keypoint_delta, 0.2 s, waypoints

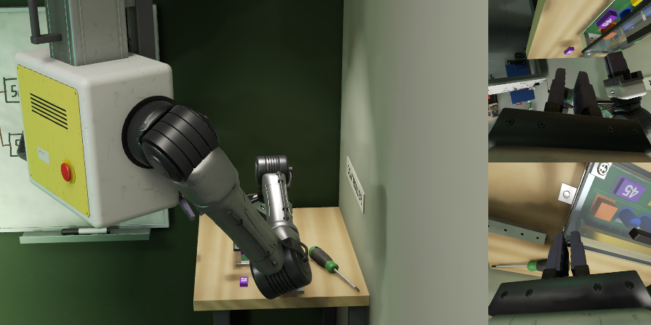R 52 815 1692, 0 100 0, -51 0 86, 8. L -133 761 1737, 50 72 -48, 86 -35 37, 15. Base. Camera 884, -1 34 94, 100 2 0

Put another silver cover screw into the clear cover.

R501501500486501504511501497 L499500499501501502502501501 B500500500
